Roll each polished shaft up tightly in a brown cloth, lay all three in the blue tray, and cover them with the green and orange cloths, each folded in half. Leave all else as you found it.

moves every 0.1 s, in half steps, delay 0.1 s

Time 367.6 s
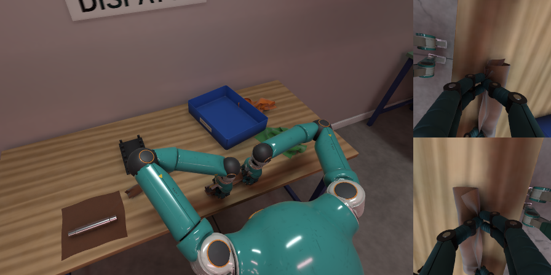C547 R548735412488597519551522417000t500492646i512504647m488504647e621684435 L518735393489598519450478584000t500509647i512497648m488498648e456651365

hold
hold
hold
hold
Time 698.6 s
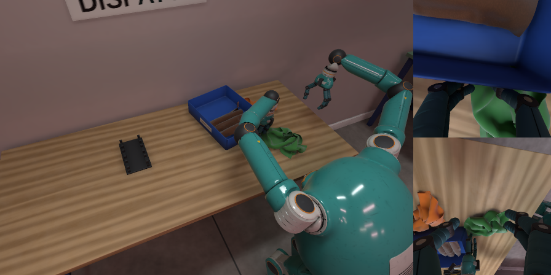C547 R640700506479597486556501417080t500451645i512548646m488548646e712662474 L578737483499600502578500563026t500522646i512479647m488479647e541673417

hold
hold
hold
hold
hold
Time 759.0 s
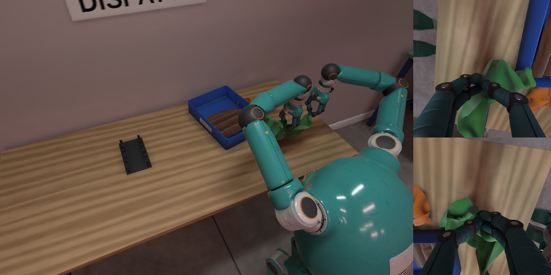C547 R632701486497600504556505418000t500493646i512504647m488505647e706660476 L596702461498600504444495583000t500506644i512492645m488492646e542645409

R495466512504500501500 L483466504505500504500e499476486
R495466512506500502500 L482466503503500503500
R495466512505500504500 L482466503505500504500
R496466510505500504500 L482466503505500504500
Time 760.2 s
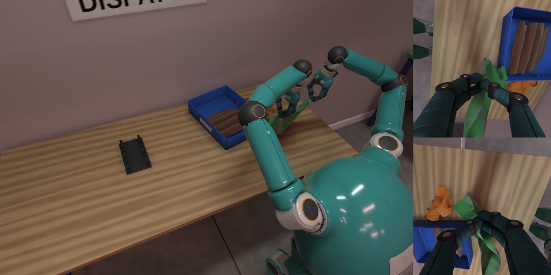C547 R630683493492599512556515418000t500493646i512504647m488505647e703655476 L587683463492599512444485582000t500507644i512492645m488492646e540635402

R499498502
L500500500
hold
hold
hold
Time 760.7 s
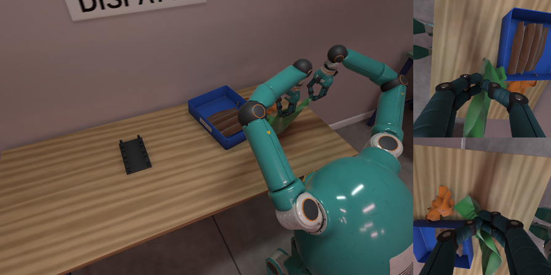C547 R630682493492599512556515418000t500493646i512504647m488505647e702655477 L587683463492599513444485582000t500507644i512492645m488492646e540635402

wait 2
R499496502502500501500 L499496502
R497490503 L497492503502500501500
R499486504503500503500 L496488502503500503500
R498484506 L495484503503500503500
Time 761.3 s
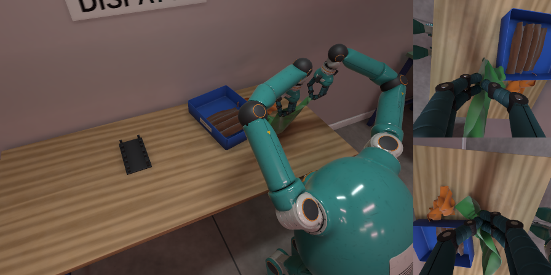C547 R630681493491599513556516418000t500493646i512504647m488505647e702654477 L586681463491599514444484581000t500507644i512492645m488492646e540634401

R496480507504500501500 L493480505503500503500
R493478508506500502500 L493478508505500504500
R495474509505500504500 L491474508506500502500
R495472509505500504500 L492472506506500502500
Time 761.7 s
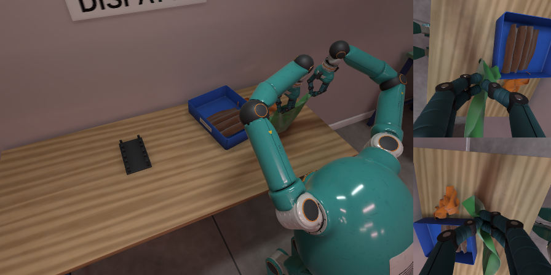C547 R629677495489598516555520419000t500493646i512504647m488505647e701654477 L585677465489598516445480581000t500507644i512492645m488492645e541633401

R494470510507500504500 L491470508506500505500
R494468513507500504500 L489468509506500505500
R494466513506500505500 L489466509507500504500
R494466513506500505500 L489464509507500504500
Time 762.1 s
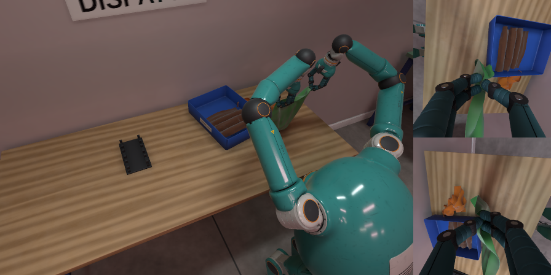C547 R627669498485597521554525420000t500493646i512504647m488505647e699652477 L582670467486597521446474580000t500507644i512492645m488492645e542630399

R494462513509500505500 L491462508506500505500
R495462512509500505500e495480493 L491462508506500505500
R495462512507500504500i500493497e496472489 L489462509508500507500
R495460512509500505500 L489462509509500505500
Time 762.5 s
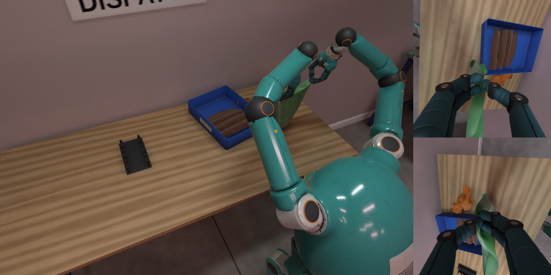C547 R626662500482595526554531421000t500493645i512504647m488505647e697649476 L580662469483595525446469579000t500507644i512492645m488492645e544628398

R492460512509500505500 L492462509509500505500
R494460513509500505500 L492460509509500505500
R495462512509500505500 L492460509509500508500
R498460511509500508500e499482492 L491462508509500508500
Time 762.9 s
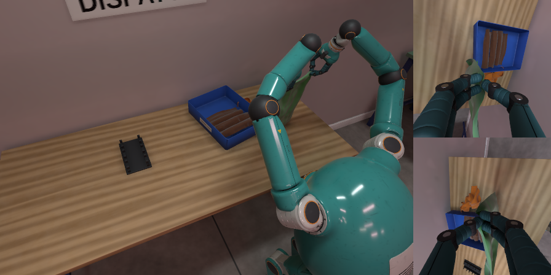C547 R625652503478592532552539424000t500493645i512504647m488505647e695645475 L578652471478592532448461576000t500507644i512492645m488492645e547624396

R498462511509500508500e501474487 L491464508509500505500
R498462511509500505500 L493464508509500505500
R496466510509500505500 L493466508509500505500
R496466510509500505500 L493466508508500507500
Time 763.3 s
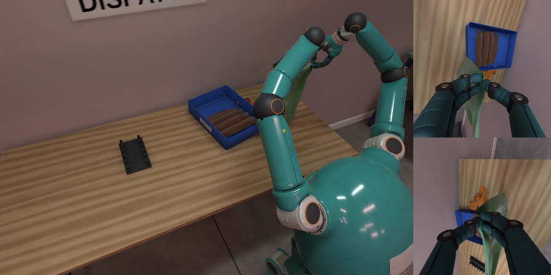C547 R624644506474589538550546427000t500493645i512504647m488505647e694641474 L576644473474589538450454573000t500507644i512492645m488492645e550621395

R498468509507500504500 L495468506506500505500
R499470507507500504500 L495470506507500504500
R499474507506500505500 L493472505507500504500
R499476507506500505500t500509496 L495474503506500505500
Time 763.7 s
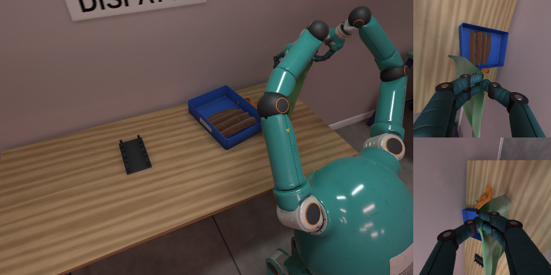C547 R624637508471586542549551429000t500494645i512500645m488505647e693639473 L575638474471586543452449571000t500507644i512492645m488492645e552619394

R499478507 L497480503505500504500
R500480506504500501500 L497482503503500503500
R499486504503502503500 L497486503503500503500
R500490503503502503500 L499490502
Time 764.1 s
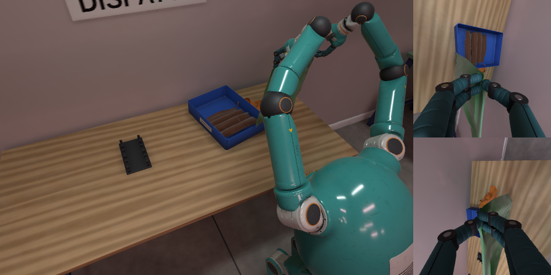C547 R623633509470584545547554430000t500494645i512500645m488505647e691638473 L574634475469584545453446570000t500507644i512492645m488492645e554618393

R500494503 L499494502503500500500
hold
R500500500
hold
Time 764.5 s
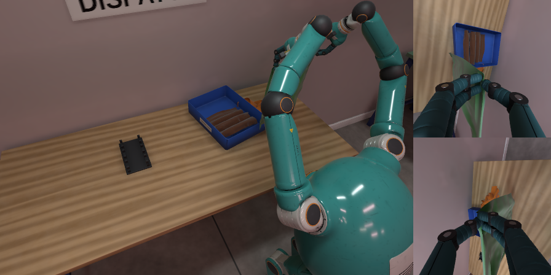C547 R623632509469584545547555431000t500494645i512500645m488505647e691638473 L574633475469583546453445569000t500507644i512492645m488492645e554618393

hold
hold
hold
hold
